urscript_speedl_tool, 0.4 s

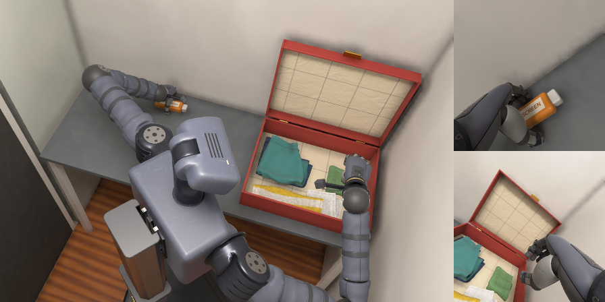R 458 1141 692, 13 90 41, 27 -43 86, 31, tips 15 24 124, 21 69 125, 4 70 126, -13 71 122, -27 72 109. L -148 1463 1196, -2 100 3, -23 2 -97, 78, tips 15 0 124, 21 -94 125, 4 -93 125, -13 -94 122, -28 -95 107. Base. Camera 1484, 6 83 55, 100 -7 0

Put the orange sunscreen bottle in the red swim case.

speedl(in_tool([0.000, 0.000, 0.000, 0.00, 0.00, 0.00]), a=5) # right
rq_move(173) # right
set_thumb([0.000, 0.000, 0.000]) # right
set_index([0.000, 0.000, 0.000]) # right
set_middle([0.000, 0.000, 0.000]) # right
set_ring([0.000, 0.000, 0.000]) # right
set_little([0.000, 0.000, 0.000]) # right
speedl(in_tool([0.000, 0.000, 0.000, 0.00, 0.00, 0.00]), a=5) # left
rq_move(83) # left
set_thumb([0.000, -0.021, 0.000]) # left
set_index([0.000, 0.013, 0.000]) # left
set_middle([0.000, 0.013, 0.000]) # left
set_ring([0.000, 0.013, 0.000]) # left
set_little([0.000, 0.009, 0.005]) # left
set_base([0.000, 0.000, 0.000])
